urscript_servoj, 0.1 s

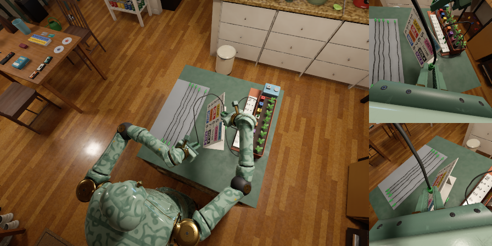R joints 83 35 -49 63 114 -90 -4, 671 -229 1196, 45 55 -70, 78 -63 1, 13. L joints 102 -2 -82 103 88 -106 113, 440 -143 1196, 64 -31 -70, -43 -90 0, 13. Torso joints 386. Base. Camera 182 -256 2093, 36 22 -90, 36 -93 -9
servoj([1.4555, 0.6189, -0.8557, 1.1032, 1.9884, -1.5683, -0.0734]) # right
rq_move(226) # right
servoj([1.7830, -0.0316, -1.4306, 1.8035, 1.5345, -1.8445, 1.9682]) # left
rq_move(226) # left
set_torso([0.386])
set_base([0.000, 0.000, 0.0000])

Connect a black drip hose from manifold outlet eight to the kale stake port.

servoj([1.4565, 0.6174, -0.8575, 1.1073, 1.9859, -1.5673, -0.0686]) # right
rq_move(255) # right
servoj([1.7831, -0.0256, -1.4298, 1.8112, 1.5353, -1.8450, 1.9705]) # left
rq_move(255) # left
set_base([0.011, -0.047, -0.0058])
